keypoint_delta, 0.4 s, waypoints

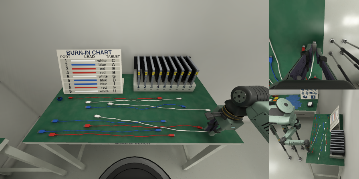R 368 495 234, 0 100 0, -4 0 -100, 11. Base. Head 0 43. Camera 1352, 0 69 73, 100 0 0

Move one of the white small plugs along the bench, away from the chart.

R516535494500501490503501511 B500500500
